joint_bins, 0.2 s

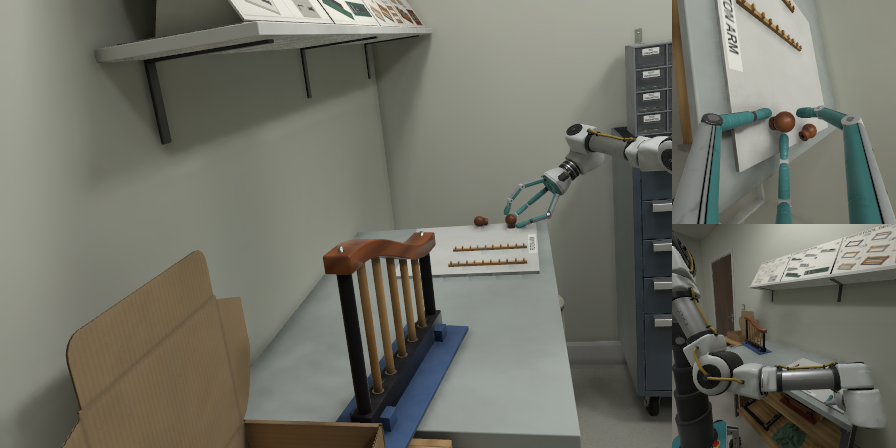R joints 19 25 22 70 72 -83 -24, 622 -398 35, 55 66 -51, 81 -30 50, 43, tips 0 -28 200, 24 14 200, -24 14 199. Torso joints 461. Base. Camera -153 1274 560, 64 -73 -25, -77 -62 -14

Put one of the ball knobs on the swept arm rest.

129 131 110 146 102 124 157 63 128 128 128 128 128 128 128 128 128 128 128 128 128
